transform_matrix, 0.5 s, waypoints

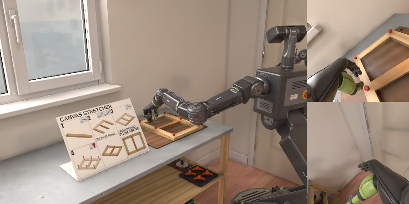R 418 -353 289, 35 71 -61, 80 -57 -21, 96, tips 15 -12 123, 21 106 124, 4 106 125, -13 107 122, -28 104 102. L 466 579 70, 1 0 -100, -96 -29 -1, 19, tips 15 -30 124, 24 -63 125, 7 -64 125, -10 -41 66, -22 -39 60. Base. Camera -1043 1278 712, 86 -41 -30, -43 -90 -2
right matrix: 0.493 0.796 0.350 0.418 0.415 -0.569 0.710 -0.353 0.764 -0.205 -0.611 0.289; gripper: 0.096; thumb: 0.015 -0.012 0.123; index: 0.021 0.106 0.124; middle: 0.004 0.106 0.125; ring: -0.013 0.107 0.122; little: -0.028 0.104 0.102
left matrix: 0.289 -0.957 0.007 0.466 -0.957 -0.289 0.002 0.579 0.001 -0.007 -1.000 0.070; gripper: 0.019; thumb: 0.015 -0.030 0.124; index: 0.024 -0.063 0.125; middle: 0.007 -0.064 0.125; ring: -0.010 -0.041 0.066; little: -0.022 -0.039 0.060
base: 0.000 0.000 0.000

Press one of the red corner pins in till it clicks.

right matrix: 0.493 0.797 0.350 0.418 0.415 -0.569 0.710 -0.353 0.765 -0.205 -0.611 0.289
left matrix: 0.288 -0.956 0.058 0.567 -0.958 -0.288 0.020 0.607 -0.002 -0.061 -0.998 0.069; gripper: 0.003; thumb: 0.015 -0.037 0.124; index: 0.024 -0.054 0.126; middle: 0.007 -0.053 0.126; little: -0.021 -0.039 0.060
